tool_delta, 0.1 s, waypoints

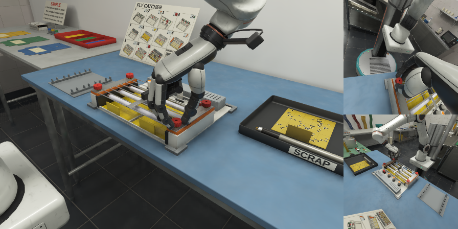R 17 298 490, 0 100 -2, -99 -1 -17, 17, tips 20 47 176, 34 85 178, 8 85 178, -14 61 79, -31 60 72. Base. Camera 380, 1 50 86, 100 -1 0

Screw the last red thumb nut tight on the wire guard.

R500499500500498503485t503513497i499495499m501494497r499500500l501500500 B500500500
